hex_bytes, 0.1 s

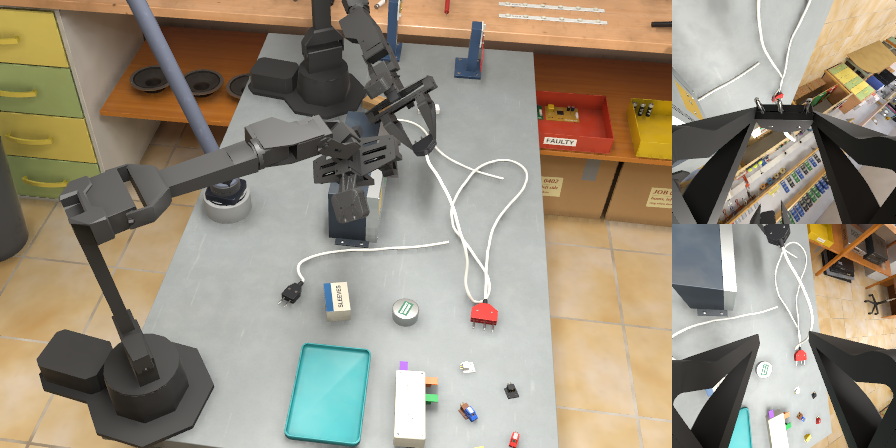R 74 832 974, 52 76 39, 85 -49 -18, 45. L 165 925 1199, 44 58 -68, 79 -61 -1, 48. Camera 1107, 0 69 72, 100 1 0

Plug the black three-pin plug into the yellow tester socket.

87385C88583C83B7506B97927EF81D78382384C582
